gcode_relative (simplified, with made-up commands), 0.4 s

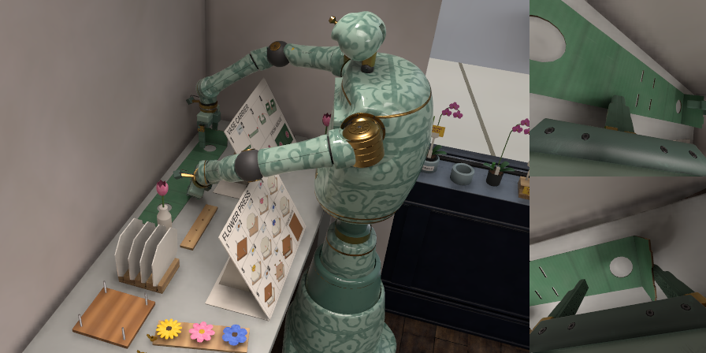R 564 -326 55, -1 4 -100, -22 -97 -4, 110. L 574 -45 18, 42 -51 -75, -14 -85 51, 0. Base. Camera 187 1600 1303, 6 -81 -59, -99 -11 4

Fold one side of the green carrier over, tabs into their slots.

T1 G91 G1 X7.8 Y35.4 Z-14.2
T2 G91 G1 X0.4 Y0.1 Z-1.0 A0.0 B0.0 C0.0 S0.3
